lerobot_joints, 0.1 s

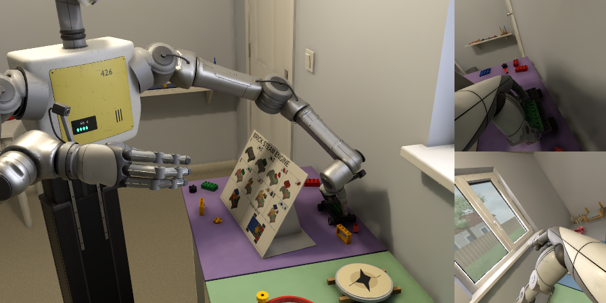R joints 34 48 -9 111 -112 41 -109, 635 -121 555, 22 94 -25, 97 -18 17, 104, tips 9 -10 133, 25 112 135, 7 113 135, -11 113 131. L joints 39 64 -67 54 -122 83 -13, 476 674 56, 17 31 -93, 89 -45 1, 37, tips 13 -15 134, 17 -87 135, 7 -48 68, -12 -47 60. Torso joints 829. Base. Camera 1247 -518 879, -69 60 -40, 67 74 -4
{"right_j1.pos": 33.7, "right_j2.pos": 48.1, "right_j3.pos": -9.2, "right_j4.pos": 111.3, "right_j5.pos": -112.4, "right_j6.pos": 41.1, "right_j7.pos": -108.9, "right_grip.pos": 100, "right_thumb_x.pos": 8.8, "right_thumb_y.pos": -9.9, "right_thumb_z.pos": 133.1, "right_index_x.pos": 24.9, "right_index_y.pos": 112.2, "right_index_z.pos": 134.9, "right_middle_x.pos": 6.5, "right_middle_y.pos": 112.7, "right_middle_z.pos": 135.3, "right_ring_x.pos": -11.4, "right_ring_y.pos": 113.1, "right_ring_z.pos": 131.4, "left_j1.pos": 38.7, "left_j2.pos": 63.9, "left_j3.pos": -67.3, "left_j4.pos": 54.4, "left_j5.pos": -122.3, "left_j6.pos": 83.4, "left_j7.pos": -12.5, "left_grip.pos": 36, "left_thumb_x.pos": 12.7, "left_thumb_y.pos": -14.7, "left_thumb_z.pos": 133.8, "left_index_x.pos": 17.4, "left_index_y.pos": -87.2, "left_index_z.pos": 135.4, "left_middle_x.pos": 6.7, "left_middle_y.pos": -48.3, "left_middle_z.pos": 68.0, "left_ring_x.pos": -11.5, "left_ring_y.pos": -46.9, "left_ring_z.pos": 60.2, "t1.pos": 828.6, "forward.pos": 0.0, "left.pos": 0.0, "turn_left.pos": 0.0}

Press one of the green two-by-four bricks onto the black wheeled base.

{"right_j1.pos": 34.0, "right_j2.pos": 47.9, "right_j3.pos": -9.3, "right_j4.pos": 111.1, "right_j5.pos": -112.6, "right_j6.pos": 41.3, "right_j7.pos": -108.8, "right_grip.pos": 100, "right_thumb_x.pos": 8.8, "right_thumb_y.pos": -9.9, "right_thumb_z.pos": 133.1, "right_index_x.pos": 24.9, "right_index_y.pos": 112.2, "right_index_z.pos": 134.9, "right_middle_x.pos": 6.5, "right_middle_y.pos": 112.7, "right_middle_z.pos": 135.4, "right_ring_x.pos": -11.4, "right_ring_y.pos": 113.0, "right_ring_z.pos": 131.4, "left_j1.pos": 38.4, "left_j2.pos": 62.6, "left_j3.pos": -67.4, "left_j4.pos": 52.4, "left_j5.pos": -122.2, "left_j6.pos": 82.5, "left_j7.pos": -13.5, "left_grip.pos": 21, "left_thumb_x.pos": 18.7, "left_thumb_y.pos": -55.6, "left_thumb_z.pos": 122.9, "left_index_x.pos": 20.5, "left_index_y.pos": -46.5, "left_index_z.pos": 123.5, "left_middle_x.pos": 6.7, "left_middle_y.pos": -48.0, "left_middle_z.pos": 68.2, "left_ring_x.pos": -11.0, "left_ring_y.pos": -46.4, "left_ring_z.pos": 60.1, "t1.pos": 827.9, "forward.pos": 0.0, "left.pos": 0.0, "turn_left.pos": 0.0}
